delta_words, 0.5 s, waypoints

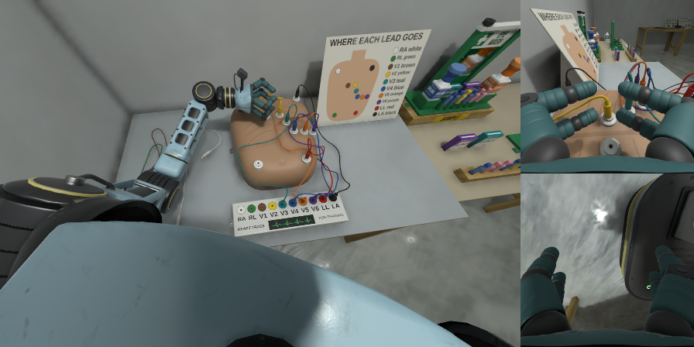R 240 930 -258, -2 100 -5, -96 0 28, 112, tips 19 -66 131, 19 66 131, -19 66 131, -19 -66 131. L 54 394 474, 99 10 8, 8 0 -100, 20, tips 19 18 109, 19 -18 109, -19 -18 109, -19 18 109. Base. Head 20 62. Camera 1358, 0 88 47, 100 0 0

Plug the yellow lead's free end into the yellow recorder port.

R right 0 tipaway 0t500500500i500500500m500500500r500500500 L down 15 near 1 cw 2 open 1t500500500i500500500m500500500r500499500 B500500500 E499500
